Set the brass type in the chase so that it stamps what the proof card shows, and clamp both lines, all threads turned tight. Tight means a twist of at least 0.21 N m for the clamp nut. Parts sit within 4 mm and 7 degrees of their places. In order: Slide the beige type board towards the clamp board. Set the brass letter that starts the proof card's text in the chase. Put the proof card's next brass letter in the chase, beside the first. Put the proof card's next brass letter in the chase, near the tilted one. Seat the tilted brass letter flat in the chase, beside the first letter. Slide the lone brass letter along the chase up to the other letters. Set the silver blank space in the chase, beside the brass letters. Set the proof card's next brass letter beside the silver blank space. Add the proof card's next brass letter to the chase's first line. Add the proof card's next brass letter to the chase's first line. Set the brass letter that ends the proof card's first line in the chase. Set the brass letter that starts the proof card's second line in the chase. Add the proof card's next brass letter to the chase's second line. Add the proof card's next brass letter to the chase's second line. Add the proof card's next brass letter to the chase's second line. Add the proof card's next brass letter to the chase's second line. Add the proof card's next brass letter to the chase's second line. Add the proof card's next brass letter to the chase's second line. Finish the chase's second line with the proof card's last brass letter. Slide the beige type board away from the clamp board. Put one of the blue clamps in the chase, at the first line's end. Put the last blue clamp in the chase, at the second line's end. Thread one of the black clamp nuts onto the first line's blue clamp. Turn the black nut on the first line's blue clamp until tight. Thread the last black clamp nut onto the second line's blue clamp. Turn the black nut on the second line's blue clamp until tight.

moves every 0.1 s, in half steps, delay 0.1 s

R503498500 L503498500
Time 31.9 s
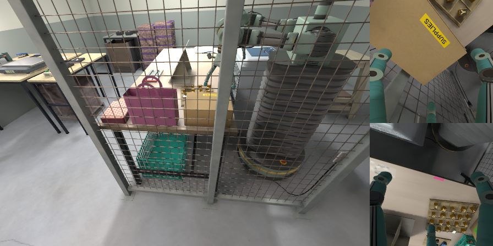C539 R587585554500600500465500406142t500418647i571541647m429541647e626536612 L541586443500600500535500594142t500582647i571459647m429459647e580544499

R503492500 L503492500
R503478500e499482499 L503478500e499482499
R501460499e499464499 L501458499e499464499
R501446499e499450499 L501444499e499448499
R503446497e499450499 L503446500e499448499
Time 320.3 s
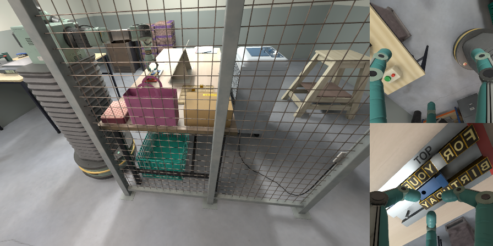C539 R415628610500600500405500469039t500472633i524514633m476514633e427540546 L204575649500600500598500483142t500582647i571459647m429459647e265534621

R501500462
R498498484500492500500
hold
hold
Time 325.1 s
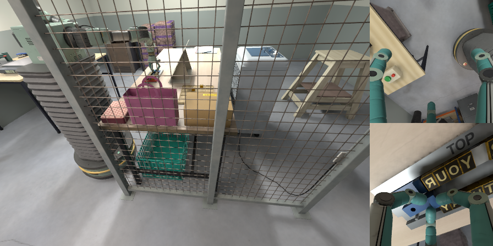C539 R418634626500600500408500461017t500483632i515509632m486507631e419544562 L204576649500600500598500483142t500582647i571459647m429459647e265534621

Ri496498498m502500499
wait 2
Ri498499499m501500499
Rt500500501i499500500m500500501
Rt500498500i501501500m499501500
Rt500497500i503501500m497502500
Rt500496500i504502500m496502500
Rt500495500i505503500m495503500
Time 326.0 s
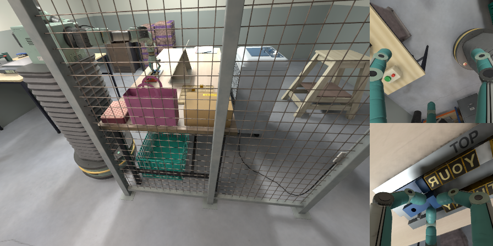C539 R418634627500600500408500461021t500481632i517510632m485508631e419544563 L204576649500600500598500483142t500582647i571459647m429459647e265534621

Ri503502501m496503501
Rt500498501m497502501
Rt500499501
hold
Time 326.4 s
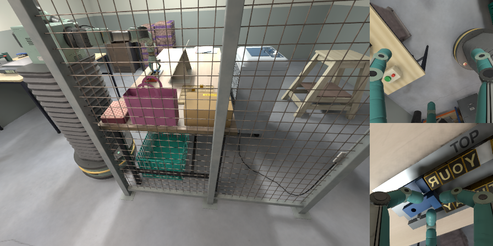C539 R418634627500600500408500461031t500476633i521512633m480511632e419544563 L204576649500600500598500483142t500582647i571459647m429459647e265534621

R499492499t500497500i503502500m496502500
R499484499t500497500
R499478501500506500500t500494500i505503500m495503500
R497474506500520500500t500496500
R497476514500542500500
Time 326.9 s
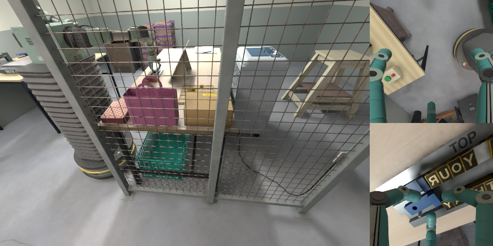C539 R418632627500600500407500464042t500471633i525514633m475514632e419543563 L204576649500600500598500483142t500582647i571459647m429459647e265534621

R498480525500566500500
R499486533499586499500
R498492537499600499500
R498496537500598500500
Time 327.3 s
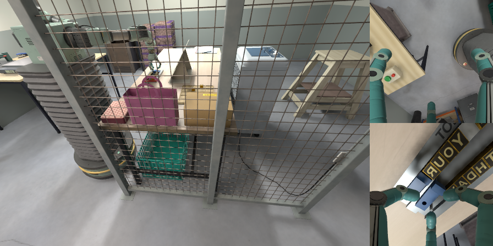C539 R418630633500600500400500508044t500470633i526515633m474515632e417544567 L204576649500600500598500483142t500582647i571459647m429459647e265534621

R498500531501588499500
R498502523501566499500
R497500514501544499500
R499498507500524500500
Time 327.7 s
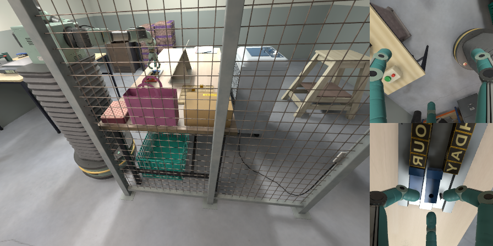C539 R418630638500600500413500549044t500470633i526515633m474515632e414546571 L204576649500600500598500483142t500582647i571459647m429459647e265534621

hold
R497498497500504500500
R497496497
R497496497
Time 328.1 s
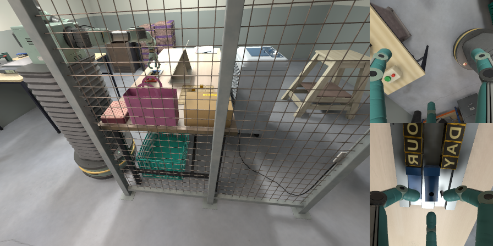C539 R418631638500600500416500554044t500470633i526515633m474515632e413546572 L204576649500600500598500483142t500582647i571459647m429459647e265534621

hold
R497498497
R497504497
R496512496500498500500
R496520496
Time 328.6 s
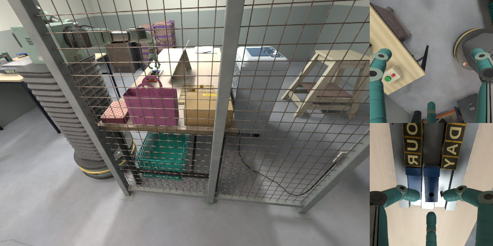C539 R418632638500600500415500553044t500470633i526515633m474515632e413547572 L204576649500600500598500483142t500582647i571459647m429459647e265534621

R497526497
R497524497
R497520497
R497512497
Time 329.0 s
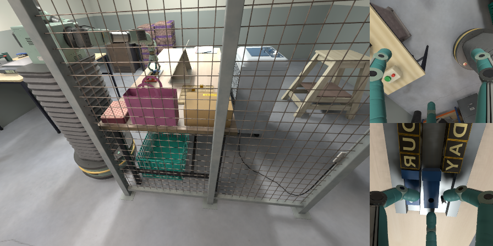C539 R418636638500600500415500553044t500470633i526515633m474515632e412550572 L204576649500600500598500483142t500582647i571459647m429459647e265534621

R499506499
hold
hold
hold
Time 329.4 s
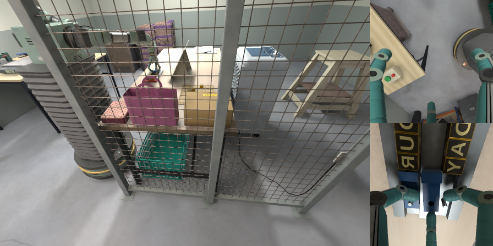C539 R418637638500600500415500553044t500470633i526515633m474515632e412550573 L204576649500600500598500483142t500582647i571459647m429459647e265534621

Rt500502500i496498500m503498500
Rt500509500i490494500m510494500
Rt500513500i490494500m510494500
Rt500511500i489494500m510494500
Rt500498499i498499499m501500499
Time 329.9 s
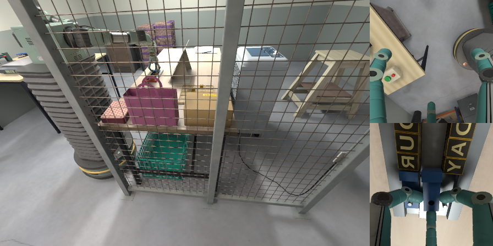C539 R418637638500600500415500553028t500478634i519512634m481511634e412550573 L204576649500600500598500483142t500582647i571459647m429459647e265534621

Rt500500496i495496495m504498496
Rt500503495i493494493m507496494
Rt500504497i494495495m506497496
Rt500503498i496496497m503499498
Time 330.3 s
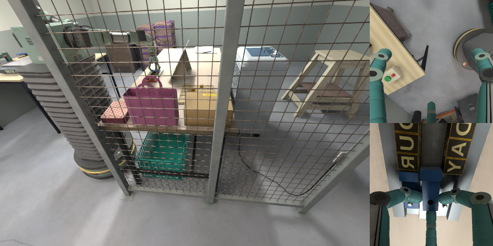C539 R418638638500600500415500553027t500476632i518511632m483509631e412550573 L204576649500600500598500483142t500582647i571459647m429459647e265534621

Rm502499499
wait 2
R497492497
R497488497
R497482497i497495497
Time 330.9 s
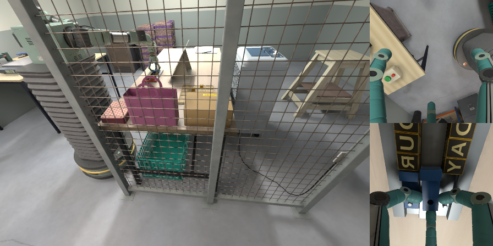C539 R418637638500600500415500553027t500476632i518511632m483509631e412550572 L204576649500600500598500483142t500582647i571459647m429459647e265534621

R497478497
R497476497
R493474499500502500500
R486478500500504500500t500505498i496494496m501499500
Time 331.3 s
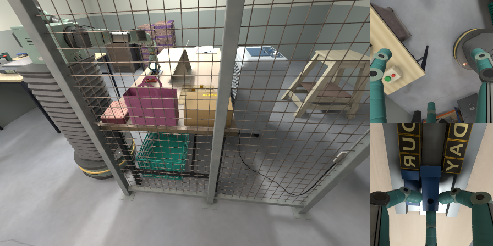C539 R418635638500600500415500553026t500476632i518510632m484509631e413548572 L204576649500600500598500483142t500582647i571459647m429459647e265534621

R480482503500508500500t500505497i495494495m501498499
R476486505500510500500t500506497i494493495m502498499
R472490506500510500500
R472494506500510500500m501499500
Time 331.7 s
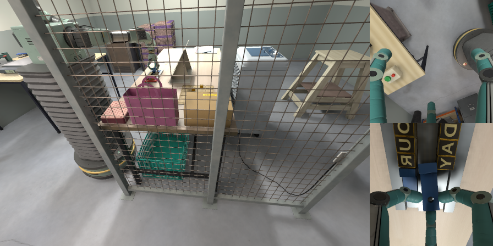C539 R416632638500600500417500556026t500475632i520509633m485508630e413547572 L204576649500600500598500483142t500582647i571459647m429459647e265534621

R476496505i490495494m500500501
R483496500500506500500
Rm504499498
hold
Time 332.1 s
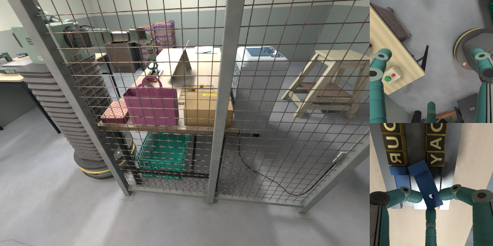C539 R413632640500600500419500559028t500475632i524508633m485507631e412547573 L204576649500600500598500483142t500582647i571459647m429459647e265534621

Ri486497493m503499497
Ri486498493m501499499 L497498497
hold
R491496497499498501500
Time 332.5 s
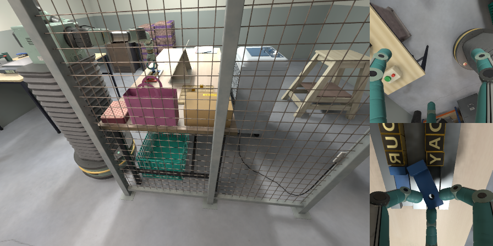C539 R413632640501600500419500559027t500475632i523509633m487507629e412547573 L204576649500600500598500483142t500582647i571459647m429459647e265534621

R491498497499488501500
R493498496499480501500
R493500496499474501500
R496498496500478500500
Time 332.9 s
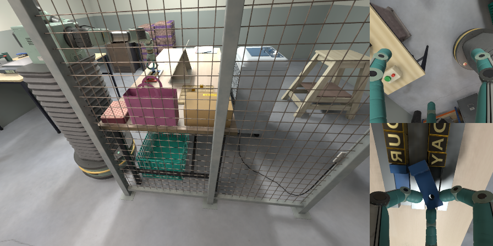C539 R413633639500600500414500551026t500475632i521510633m487507630e412547573 L204576649500600500598500483142t500582647i571459647m429459647e265534621

R494498497500486500500m500499500
R497496497
hold
hold
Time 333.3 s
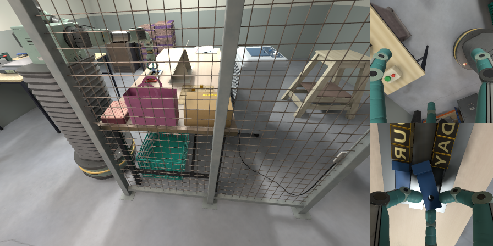C539 R413633639500600500411500545025t500475633i519511632m486507630e412547573 L204576649500600500598500483142t500582647i571459647m429459647e265534621

hold
R496494499500488500500
R496496499500478500500
R496496501500472500500
R497496503500474500500
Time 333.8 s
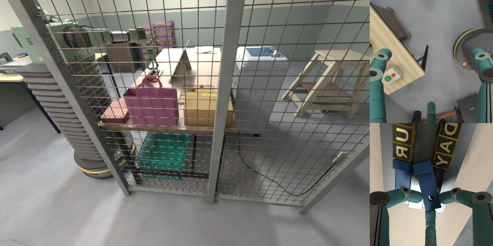C539 R413633640500600500407500538025t500475633i518511632m486506630e412547573 L204576649500600500598500483142t500582647i571459647m429459647e265534621

R496498507500482500500
R496498507500488500500
R494500506i495493495
R496498504
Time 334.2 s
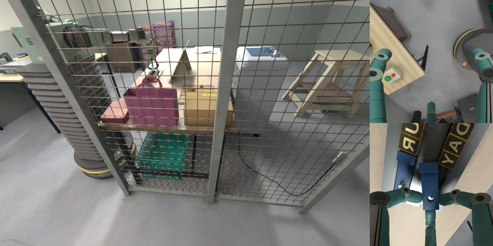C539 R412633641500600500404500528024t500476632i516512631m486506630e410548575 L204576649500600500598500483142t500582647i571459647m429459647e266534621

hold
hold
hold
R496496496i496492496
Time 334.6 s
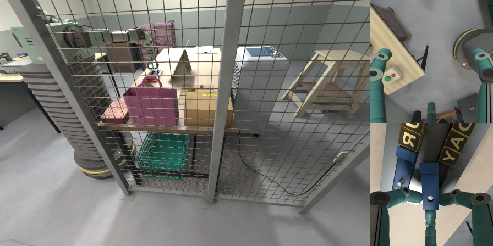C539 R412634642500600500404500527024t500476632i516512631m486506630e410548575 L204576649500600500598500483142t500582647i571459647m429459647e266534621

R494498494
R494500494
R496502496
R497502497
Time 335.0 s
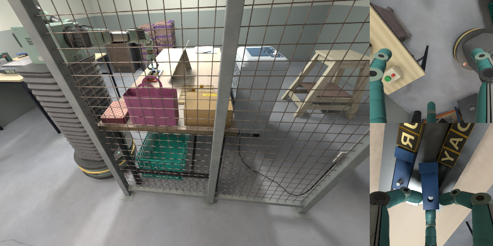C539 R412634641500600500404500527024t500476632i516512632m486507631e410548575 L204576649500600500598500483142t500582647i571459647m429459647e266534621

R497502497
R497502497
R497502497t500506497i497492496m502499498
hold
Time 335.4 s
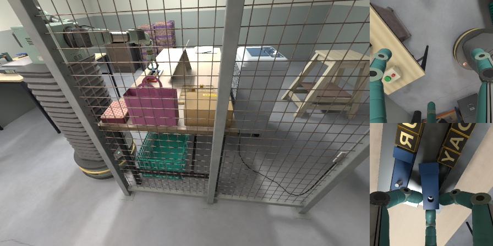C539 R412635641500600500404500527024t500476632i516512632m486507631e410549575 L204576649500600500598500483142t500582647i571459647m429459647e266534621

hold
hold
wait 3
R499496496t500506496i497491496m500499500
hold
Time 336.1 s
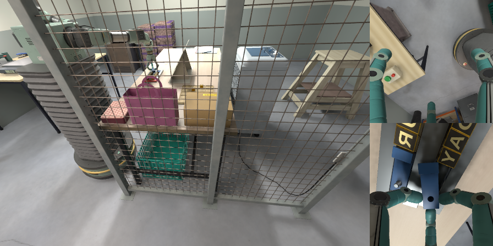C539 R412635641500600500404500527024t500476632i517512632m486506629e410549575 L204576649500600500598500483142t500582647i571459647m429459647e266534621

hold
R497500497
R497502497
R496504499
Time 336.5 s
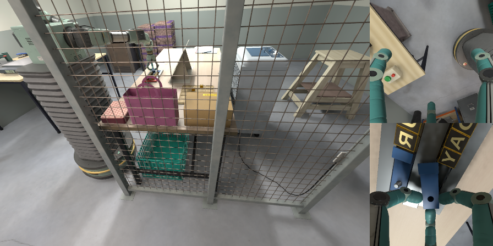C539 R412636641500600500404500527024t500476632i518511632m486506630e410549576 L204576649500600500598500483142t500582647i571459647m429459647e266534621

R496506499
R496506499500504500500
R499504499500508500500
R500500500501518499500
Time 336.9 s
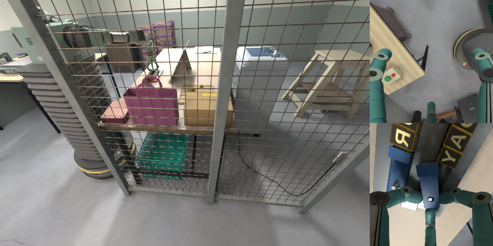C539 R411637641500600499404500529024t500476632i519511632m486506630e409550576 L204576649500600500598500483142t500582647i571459647m429459647e266534621

R501498499501526499500
R500496497501532499500
R500496497500534500500
R500496497500532500500t500505497m501500499
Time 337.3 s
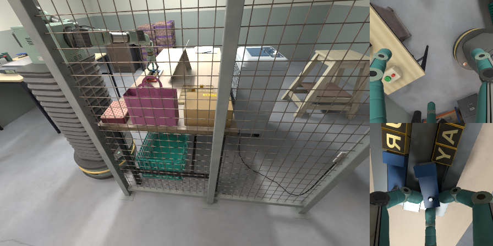C539 R412637642500600500410500544025t500476631i520510632m486506630e409551576 L204576649500600500598500483142t500582647i571459647m429459647e266534621

R500496497500528500500i493492495m503500498
R499496496500518500500
hold
Rm501500500
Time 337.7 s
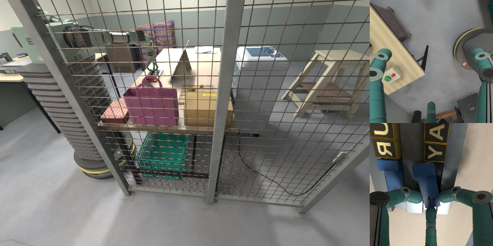C539 R412637642500600500417500555024t500476632i520510632m487507629e409551576 L204576649500600500598500483142t500582647i571459647m429459647e266534621

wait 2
R497496497500502500500
R496498499500506500500
R496498499500510500500
R496498499500514500500i492494495m500499499
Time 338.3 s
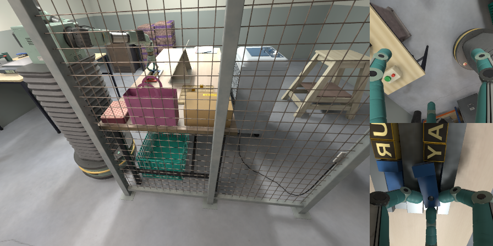C539 R412637642500600500418500557024t500476631i520510632m488507629e409551576 L204576649500600500598500483142t500582647i571459647m429459647e266534621

R499498499500516500500
R499498499500516500500
R499498499500512500500
hold
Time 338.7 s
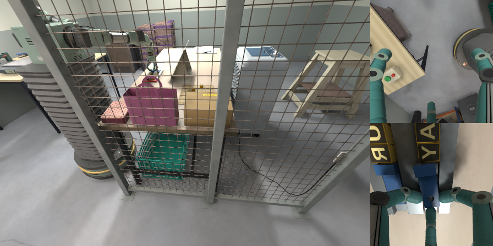C539 R412638642500600500423500564024t500476631i520510632m487506628e408551576 L204576649500600500598500483142t500582647i571459647m429459647e266534621

hold
hold
R500498497501506499500
R500498497501510499500
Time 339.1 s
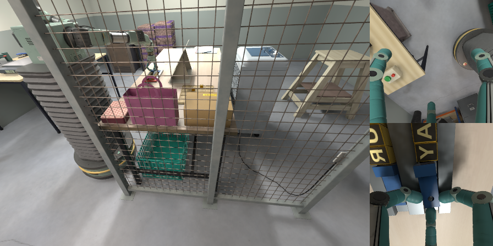C539 R412638642500600499424500565024t500476631i520510632m487506628e408551576 L204576649500600500598500483142t500582647i571459647m429459647e266534621

R500498497501512499500
R500498497500510500500
hold
R497496497500504500500
